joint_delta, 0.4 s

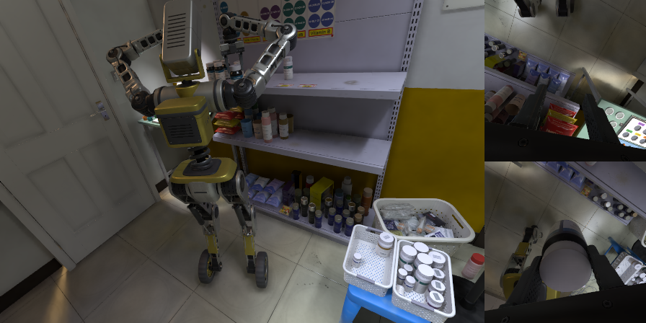R joints 128 38 -87 105 127 -107 54, 337 -136 1232, 0 0 -100, 32 -95 0, 57. L joints 136 38 -96 104 -49 102 -125, 338 136 1232, 0 -1 -100, 24 97 -1, 49. Torso joints 437. Base. Camera -839 -397 1448, 82 22 -53, 16 -98 -15

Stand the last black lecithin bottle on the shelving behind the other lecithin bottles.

R498501500499499500498491 L498497499496499501498500 B478499548
